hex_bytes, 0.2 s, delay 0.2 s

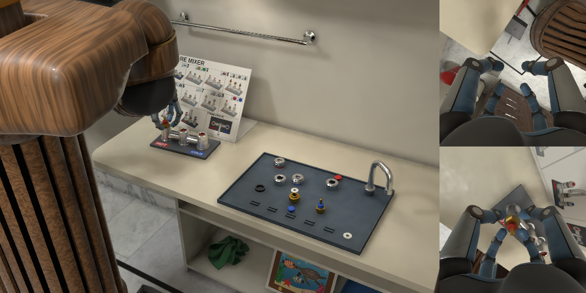R -283 975 1717, 0 100 0, 93 0 -37, 48, tips 0 -34 179, 33 0 179, 0 34 179, -34 0 179. L -534 791 1472, 0 100 0, 77 0 -63, 60, tips 0 40 179, 39 0 179, 0 -40 179, -40 0 179. Base. Camera 1067, -3 54 84, 100 6 0

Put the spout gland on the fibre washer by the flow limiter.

7EE8176D37FE7FE7BDBCD8007F48008147FD8017FF80E8007F2801800800800800800800800B19800800800800800800800800800800800800800800800
